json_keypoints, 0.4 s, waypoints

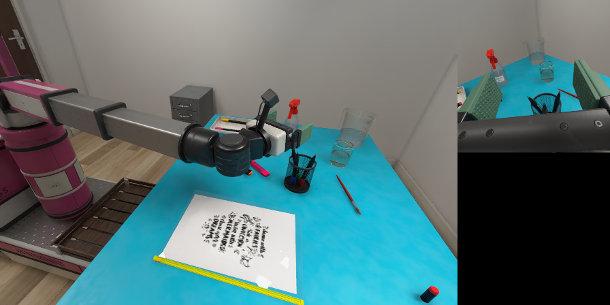R 1043 -141 243, 59 80 11, 80 -60 4, 94. Camera 1009 -644 453, -19 83 -53, 97 24 3
{"arm": {"points": [972.0, -236.9, 229.1, 996.8, -106.9, 240.5, 1088.4, -174.8, 244.7]}}

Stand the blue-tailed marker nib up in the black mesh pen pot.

{"done": true}
